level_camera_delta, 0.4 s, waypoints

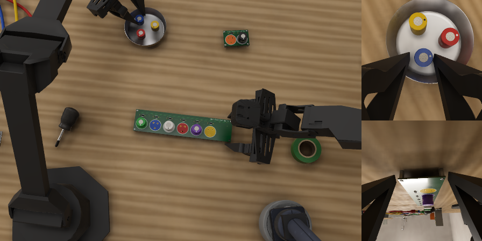R 111 831 181, -64 77 9, -13 1 -99, 61. L -103 822 456, 42 86 -28, -57 1 -82, 27. Camera 849, 0 97 24, 100 0 0

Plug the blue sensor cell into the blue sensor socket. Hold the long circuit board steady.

R500500500500500500479 L500500500500500500482
